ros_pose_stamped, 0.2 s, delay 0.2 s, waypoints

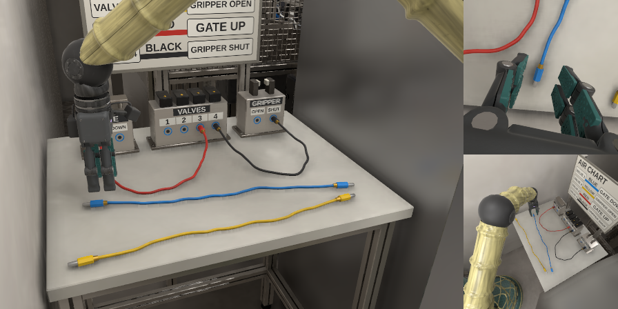R 875 -173 71, -1 0 -100, -61 79 1, 46. Base. Camera 312 386 511, 39 -80 -45, -89 -45 3
pose: {position: {x: 0.8747, y: -0.1734, z: 0.0715}, orientation: {x: 0.321, y: -0.947, z: -0.002, w: 0.002}}
gripper: {position: 0.0463}
base: {forward: 0.0000, left: 0.0000, turn_left: 0.000}

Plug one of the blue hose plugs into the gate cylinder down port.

pose: {position: {x: 0.8746, y: -0.1741, z: 0.0258}, orientation: {x: 0.318, y: -0.948, z: 0.001, w: 0.000}}
gripper: {position: 0.0254}
base: {forward: -0.0002, left: 0.0000, turn_left: 0.000}
